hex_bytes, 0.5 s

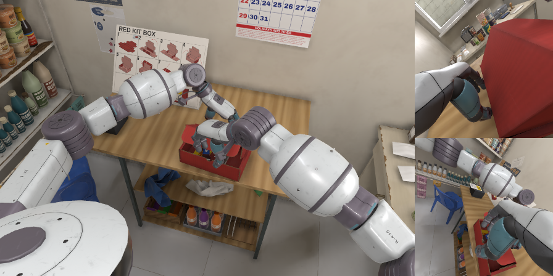R 16 719 619, -7 99 8, -62 -11 78, 55, tips 22 20 153, 30 96 155, 6 95 155. L 72 840 853, 7 100 5, -94 5 34, 55, tips 21 -20 153, 30 -95 154, 5 -96 154. Base. Camera 1720, 1 72 69, 100 -2 0

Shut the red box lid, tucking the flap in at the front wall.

6049DA74A73A760C4C8A58008008008008008008008008008008008008008008008B6800800800800800800800800800800800800
